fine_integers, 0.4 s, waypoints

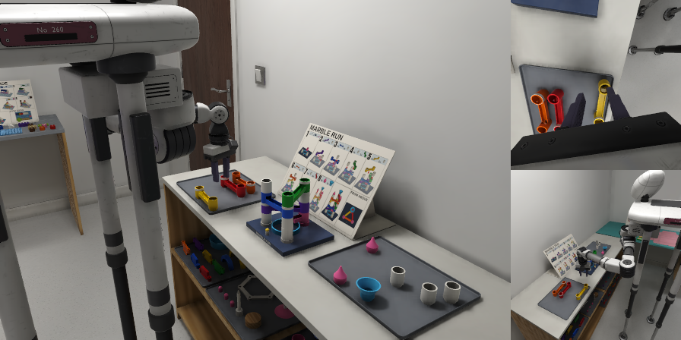R 527 252 135, 0 0 -100, -97 -26 0, 40. Base. Camera -147 -910 662, 54 76 -35, 81 -58 -2
52747,25208,13475,24894,-19149,45,3993,0,0,0

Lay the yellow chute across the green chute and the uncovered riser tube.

50841,33579,6967,21172,-23241,2,3993,-7,13,1
